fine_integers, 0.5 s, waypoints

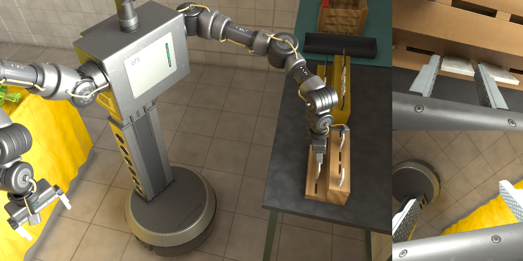R 319 -567 346, 0 0 -100, 0 -100 0, 110. L 686 297 77, 16 8 -98, 46 -89 0, 49. Base. Camera 965 -564 1154, -51 45 -74, 72 69 -8
31877,-56723,34589,-31408,15,-5,11000,68626,29733,7737,-30032,-7230,-2700,4879,0,0,0

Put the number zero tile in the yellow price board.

31870,-56740,34580,-31408,14,-7,11000,68620,29778,7640,-30030,-7229,-2716,3379,3,0,2
